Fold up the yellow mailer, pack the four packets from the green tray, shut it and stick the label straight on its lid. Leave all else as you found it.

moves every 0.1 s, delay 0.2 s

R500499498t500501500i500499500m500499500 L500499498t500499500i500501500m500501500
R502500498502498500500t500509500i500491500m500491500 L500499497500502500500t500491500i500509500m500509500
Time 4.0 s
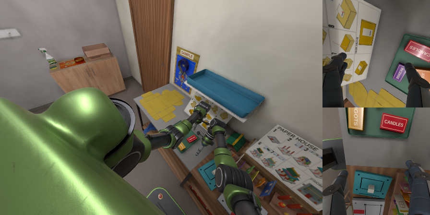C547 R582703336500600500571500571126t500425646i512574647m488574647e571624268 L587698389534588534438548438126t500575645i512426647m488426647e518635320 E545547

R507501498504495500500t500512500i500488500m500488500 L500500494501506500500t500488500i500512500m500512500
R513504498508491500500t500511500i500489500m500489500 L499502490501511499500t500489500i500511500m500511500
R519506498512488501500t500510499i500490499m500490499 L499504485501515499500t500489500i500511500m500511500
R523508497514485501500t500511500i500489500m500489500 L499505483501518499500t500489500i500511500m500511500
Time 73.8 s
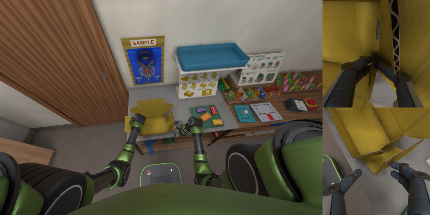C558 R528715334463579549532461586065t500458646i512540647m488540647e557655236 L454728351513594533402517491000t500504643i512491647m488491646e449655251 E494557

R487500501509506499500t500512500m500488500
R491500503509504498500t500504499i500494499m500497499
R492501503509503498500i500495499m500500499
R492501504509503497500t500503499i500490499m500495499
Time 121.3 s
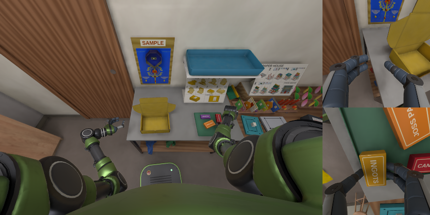C558 R637723334514599502507497600045t500466645i512528646m488528647e581646282 L422692340529550582594500467036t500527645i512474646m488474647e447656237 E494557

hold
R500496499
R500499499
hold
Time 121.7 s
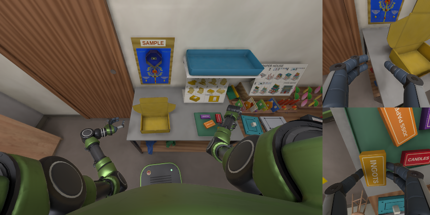C558 R637718334514599508507491599045t500466645i512528646m488528647e579648278 L422692340529550582594500467036t500527645i512474646m488474647e447656237 E494557

hold
hold
hold
R493496500502497497500
R485492500504494494500
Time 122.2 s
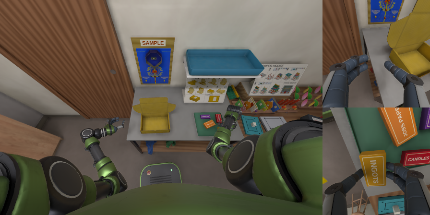C558 R637718333514599507507492599045t500466645i512528646m488528647e579648278 L422692340529550582594500466036t500527645i512474646m488474647e447656237 E494557

R474488501506490491500
R466484501507487488500
R460482501508485487500
R457483501508484488500
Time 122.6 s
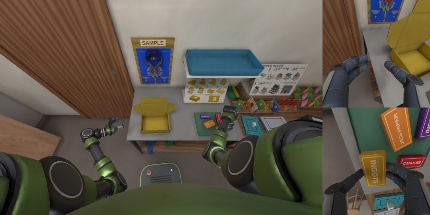C558 R629715334522596515495485599045t500466645i512528646m488528647e570652270 L422692340529550582594500467036t500527645i512474646m488474647e447656237 E494557

R454485501507484490500
R452488502505483492500
R448490503504482494500
R444492504503481496500
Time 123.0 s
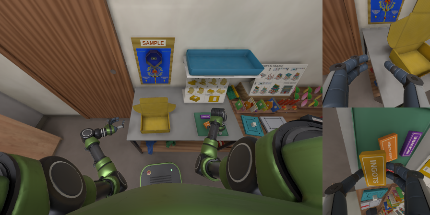C558 R611708336531590530470479593045t500466645i512528646m488528647e560656255 L422692340529550582594500467036t500527645i512474646m488474647e447656237 E494557

R440494504502480498500
R438495505501479500500
R438496505500479501500
R437497505500479501500
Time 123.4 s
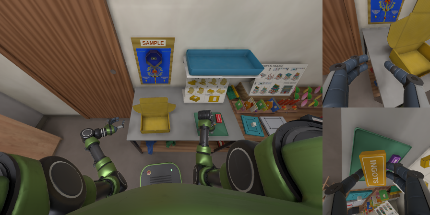C558 R589706338525589539447478582045t500466645i512528646m488528647e557656245 L422692340529550582594500467036t500527645i512474646m488474647e447656237 E494557

R437497505500479501500
R437497505500479501500
R437496505500479501500
R437497505500479501500
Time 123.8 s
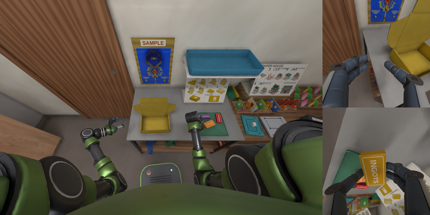C558 R569705339515589544430478568045t500466645i512528646m488527647e558656241 L422692340529550582594500467036t500527645i512474646m488474647e447656237 E494557

R437497505500479501500
R436497506499479501500
R436498506499480500500
R436499506498481500500
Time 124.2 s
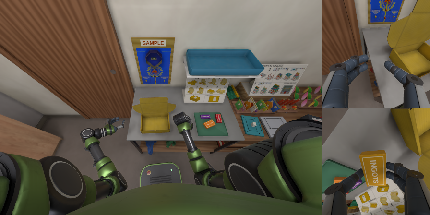C558 R545704341503589546415478547045t500466645i512528646m488527647e559656244 L422692340529550582594500467036t500527645i512474646m488474647e447656237 E494557

R437500506497482499500
R437500505496482499500
R436501505495483498500
R436502505494484498500
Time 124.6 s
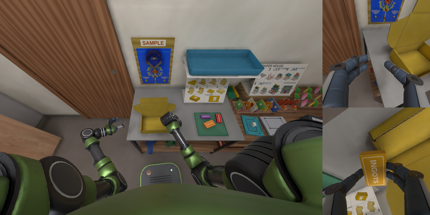C558 R522704343495590543406481527045t500466645i512528646m488527647e555656252 L422692340529550582594500467036t500527645i512474646m488474647e447656237 E494557

R436502506494485497500
R437502506494484497500
R437502505495484497500
R439505504494485497500
